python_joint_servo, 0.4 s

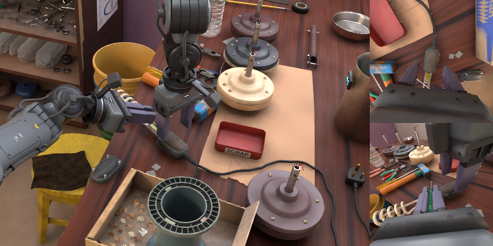R joints 56 27 -117 109 39 -43 -126, 436 70 74, 70 58 -41, 64 -77 0, 13. L joints 86 12 -107 79 -72 -1 -57, 505 48 74, 0 0 -100, -57 -82 0, 60. Torso joints 488. Camera 642 -720 782, -11 74 -66, 97 23 9
right.servo_j([0.971, 0.468, -2.047, 1.897, 0.677, -0.746, -2.202])
right.gripper.move(0.013)
left.servo_j([1.502, 0.207, -1.867, 1.386, -1.253, -0.013, -0.994])
left.gripper.move(0.060)
torso.move(0.488)

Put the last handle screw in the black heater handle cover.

right.servo_j([0.966, 0.434, -2.023, 1.831, 0.625, -0.730, -2.153])
right.gripper.move(0.000)
